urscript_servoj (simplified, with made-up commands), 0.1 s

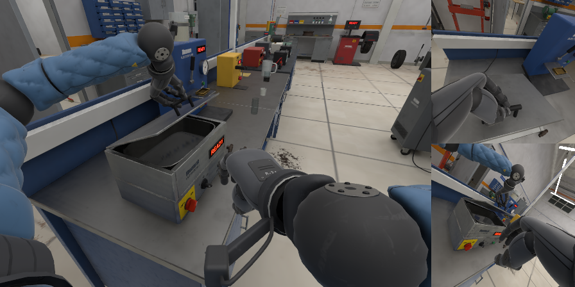R joints 107 4 -88 125 41 -71 86, 333 172 309, 27 32 -91, 59 69 42, 31, tips 15 27 125, 26 74 125, 6 75 125, -15 75 121. L joints 120 72 -98 103 -114 95 -30, 540 495 358, 70 -13 -70, 21 -90 38, 0, tips 16 -34 123, 23 -47 123, 6 -55 125, -13 -48 121. Torso joints 420. Head 36 32. Camera 114 54 566, 69 49 -53, 58 -81 0
right: servoj([1.8696, 0.0739, -1.5343, 2.1872, 0.7132, -1.2353, 1.5037])
right: rq_move(172)
right: set_thumb([0.015, 0.027, 0.125])
right: set_index([0.026, 0.074, 0.125])
right: set_middle([0.006, 0.075, 0.125])
right: set_ring([-0.015, 0.075, 0.121])
left: servoj([2.0988, 1.2557, -1.7028, 1.8059, -1.9972, 1.6601, -0.5219])
left: rq_move(255)
left: set_thumb([0.016, -0.034, 0.123])
left: set_index([0.023, -0.047, 0.123])
left: set_middle([0.006, -0.055, 0.125])
left: set_ring([-0.013, -0.048, 0.121])
set_torso([0.420])
set_head([0.6206, 0.5586])

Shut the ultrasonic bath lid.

right: servoj([1.8715, 0.0744, -1.5321, 2.1874, 0.7157, -1.2359, 1.5029])
right: set_thumb([0.015, 0.026, 0.125])
left: servoj([2.0369, 1.2268, -1.7644, 1.8926, -2.0686, 1.6345, -0.4363])
left: set_thumb([0.021, -0.063, 0.110])
left: set_index([0.022, -0.034, 0.116])
left: set_middle([0.006, -0.043, 0.118])
left: set_ring([-0.013, -0.043, 0.118])
set_head([0.6216, 0.5601])
